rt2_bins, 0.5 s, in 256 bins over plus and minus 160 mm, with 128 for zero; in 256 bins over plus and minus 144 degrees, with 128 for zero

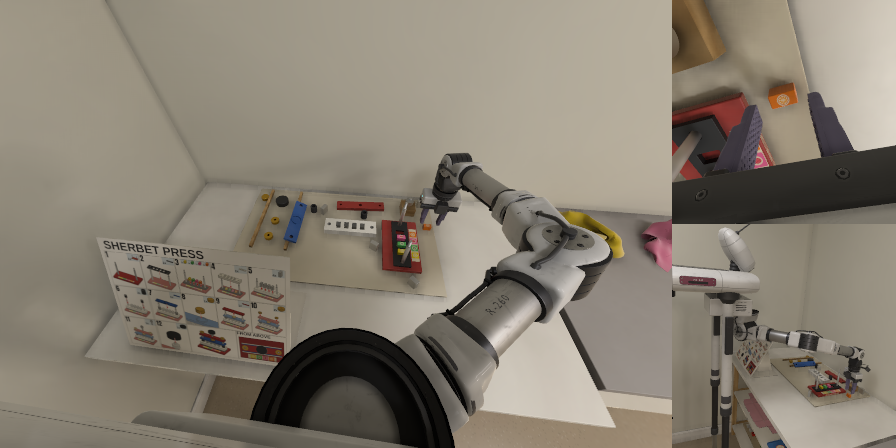R 808 -248 857, -1 0 -100, -5 -100 0, 43. Base. Head 7 50. Camera 246 9 1463, 64 8 -77, 12 -99 0

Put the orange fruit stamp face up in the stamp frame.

0 128 128 126 128 128 131 155 128 128 128 128 128
